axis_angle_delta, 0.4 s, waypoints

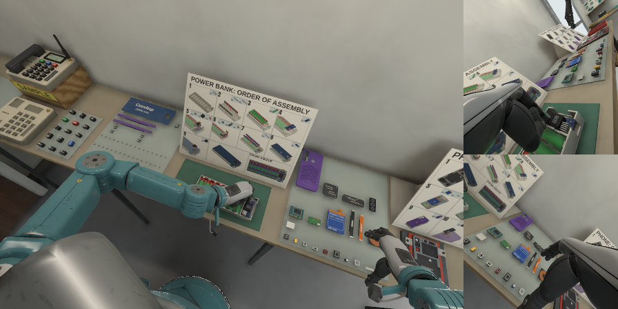R 399 -430 1007, 0 0 -100, 100 0 0, 96, tips 15 -12 123, 21 106 124, 4 106 125. L 480 -90 895, 20 -28 -94, -74 58 -33, 0, tips 21 -44 80, 18 -48 124, 6 -43 74. Base. Camera 202 -95 1620, 50 13 -86, 33 -94 5

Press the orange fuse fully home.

right position: 0.0 0.0 0.0; thumb: 0.0 0.0 0.0
left position: -0.1 0.0 -1.4; thumb: 0.0 0.0 0.0; index: -0.1 -0.1 0.0; middle: 0.0 0.0 0.0
base: 0.0 0.0 0.0
